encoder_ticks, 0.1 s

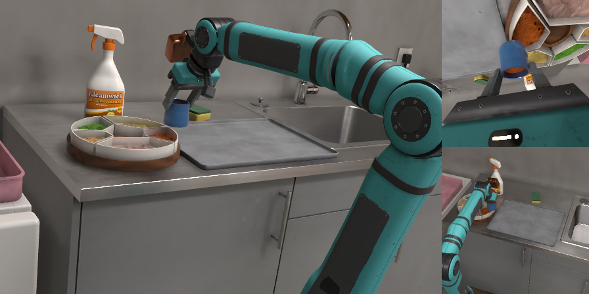R joints -22 -20 113 -2 54 3, 539 183 135, 52 17 -84, -33 95 -1, 57. Camera -862 567 511, 89 -33 -31, -30 -95 14
1801,1820,3332,2023,2661,2086,57

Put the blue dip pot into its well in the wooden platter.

1707,1857,3304,2042,2654,2062,47
